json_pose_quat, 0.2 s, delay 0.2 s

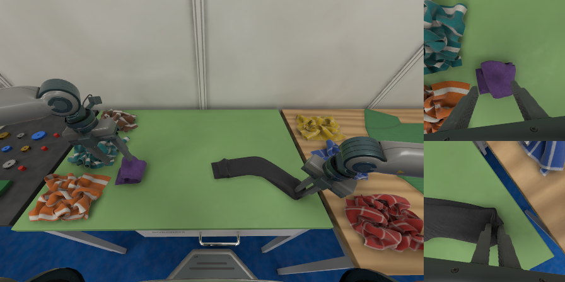R 383 -333 815, 9 10 -99, -70 -70 -13, 13. L 463 342 906, 2 -8 -100, 14 -99 8, 70. Base. Head 0 48. Camera 132 0 1373, 67 0 -74, 0 -100 0
{"right": {"position": [0.383, -0.333, 0.815], "rotation": [0.062, -0.923, 0.380, -0.024], "gripper": 0.013}, "left": {"position": [0.463, 0.342, 0.906], "rotation": [0.040, 0.997, 0.073, 0.005], "gripper": 0.070}, "base": [0.000, 0.000, 0.000], "head": [0.001, 0.838]}

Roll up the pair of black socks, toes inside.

{"right": {"position": [0.390, -0.326, 0.815], "rotation": [0.063, -0.923, 0.379, -0.025], "gripper": 0.003}, "left": {"position": [0.463, 0.341, 0.906]}}
